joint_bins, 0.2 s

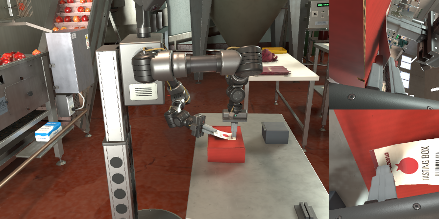R joints 94 9 -118 105 -60 -4 103, 457 -70 88, 1 5 -100, -99 15 0, 0. L joints 27 21 -109 114 61 -19 -74, 363 -53 95, 71 -70 -8, 10 -2 99, 6. Torso joints 804. Base. Camera 148 -1401 705, -1 94 -34, 100 0 -4

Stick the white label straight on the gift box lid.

128 128 128 128 128 128 128 0 126 130 127 131 129 129 125 35 128 128 128 128
